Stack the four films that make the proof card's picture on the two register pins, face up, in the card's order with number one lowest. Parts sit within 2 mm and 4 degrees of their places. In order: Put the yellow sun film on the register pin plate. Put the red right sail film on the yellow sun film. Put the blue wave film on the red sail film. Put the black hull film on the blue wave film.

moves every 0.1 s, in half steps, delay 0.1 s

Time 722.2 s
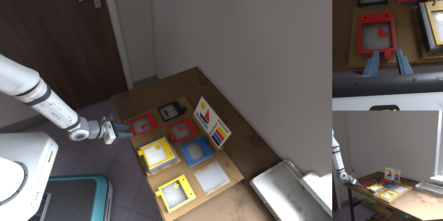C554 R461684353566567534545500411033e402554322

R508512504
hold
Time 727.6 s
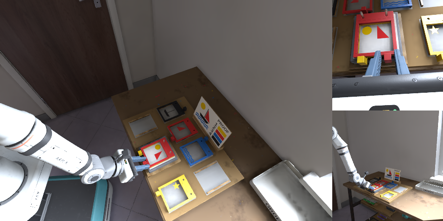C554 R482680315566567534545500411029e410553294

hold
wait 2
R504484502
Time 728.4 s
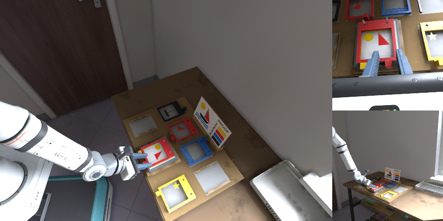C554 R486676316566567534545500411033e407552295

R584494539498500504500
R588498541498500504500
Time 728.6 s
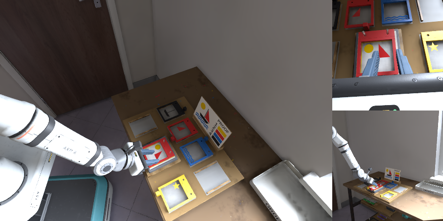C554 R493675320565568533546500411033e409553297

R591500543496500506500
R588500541
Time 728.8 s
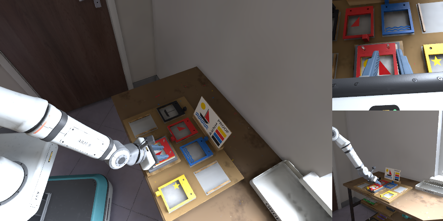C554 R503675325564570533546500411033e413556300

R588500541496500504500
R582500537498502504500
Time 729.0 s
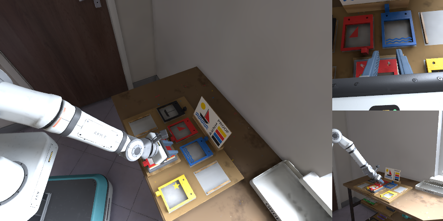C554 R512675329562572532546500411033e417560303

R576498536498502504500
R572498532
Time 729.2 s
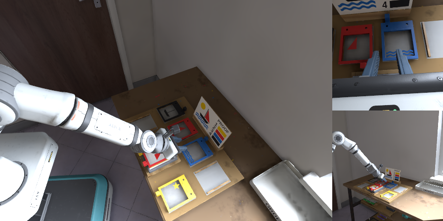C554 R521675333561573531545500411033e421564305

R572498532498500502500
R562500531
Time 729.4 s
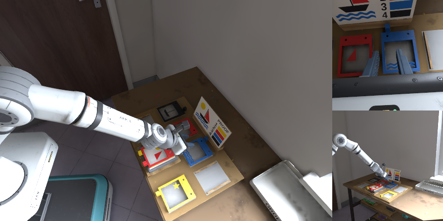C554 R529675337560574530545500411033e425569307

R547498523
R529498514
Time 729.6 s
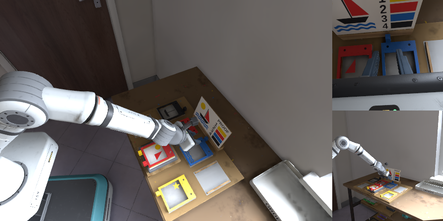C554 R536676340559575530545500411033e428573309

R512498505
hold
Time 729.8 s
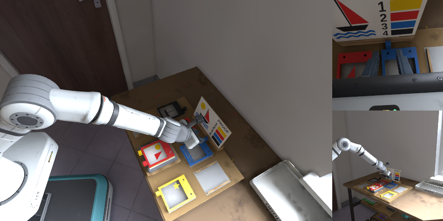C554 R539676342559575530545500411033e430576310

hold
R500500500
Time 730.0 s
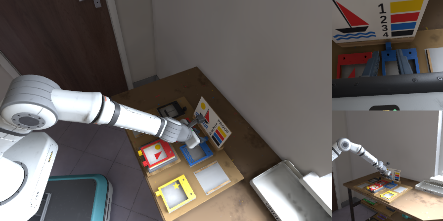C554 R539676342559575530545500411033e430576310

R506510504500500502500
R516526507
